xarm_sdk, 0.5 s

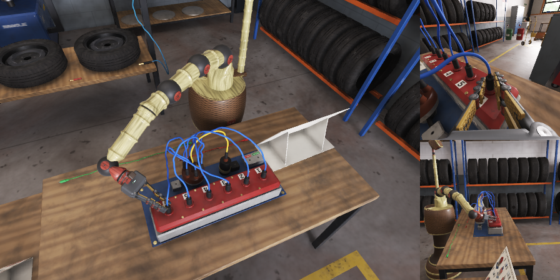R 643 -600 152, 77 54 -35, 57 -82 0, 20. Base. Camera 1117 -653 1059, -58 31 -75, 46 89 1
arm.set_servo_cartesian([643.3, -600.5, 152.3, 179.7, -69.4, 35.4])
arm.set_gripper_position(129)
base.move(0.0, 0.0, 0.0)

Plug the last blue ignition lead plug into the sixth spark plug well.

arm.set_servo_cartesian([642.6, -599.5, 146.3, 179.1, -69.7, 35.9])
arm.set_gripper_position(194)
base.move(0.0, 0.2, 0.0)
